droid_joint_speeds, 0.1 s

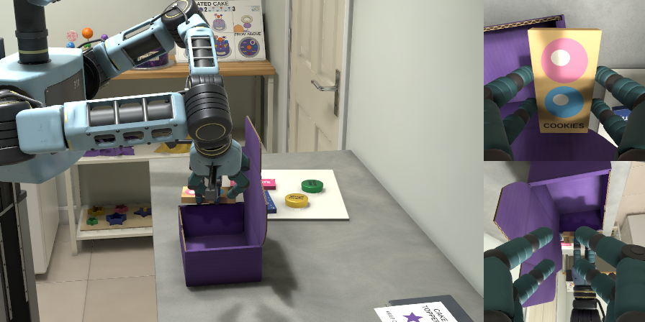R joints 118 60 -113 80 -38 84 11, 505 -253 225, -5 64 -77, -99 -10 -3, 20, tips 19 -18 131, 19 18 131, -19 18 131, -19 -18 131. L joints 119 9 -116 94 -61 70 172, 429 -15 109, 0 2 -100, -16 99 2, 52, tips 19 34 131, 19 -34 131, -19 -34 131, -19 34 131. Torso joints 693. Base. Camera 737 -1365 679, -16 93 -34, 99 17 0

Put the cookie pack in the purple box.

[0.01, 0.01, 0.00, 0.01, 0.00, 0.00, 0.01, 0.82, 0.000, 0.000, 0.000, 0.000, 0.000, 0.000, 0.000, 0.000, 0.000, 0.000, 0.000, 0.000, -0.34, -0.92, 0.05, -1.42, 0.15, 0.31, -0.31, 0.67, 0.000, 0.000, 0.000, 0.000, 0.000, 0.000, 0.000, 0.000, 0.000, 0.000, 0.000, 0.000, -0.001, 0.000, 0.000, 0.00]
